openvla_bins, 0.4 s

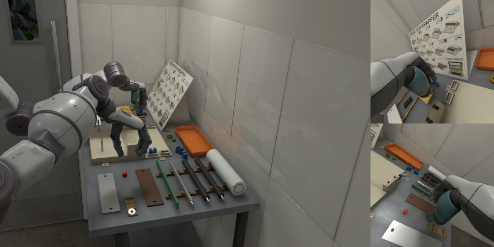R -189 93 1134, -4 92 38, 96 -7 29, 40, tips 21 28 154, 34 88 155, 9 88 154. L -220 -78 1600, 4 83 55, -40 52 -76, 10, tips 21 -43 153, 33 -73 154, 9 -73 154. Base. Camera 1476, 5 -92 -39

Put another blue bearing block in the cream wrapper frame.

128 128 128 128 128 128 85 128 128 128 128 128 128 128 128 128 144 130 125 132 74 107 0 128 128 128 128 128 128 128 128 128 128 128 128
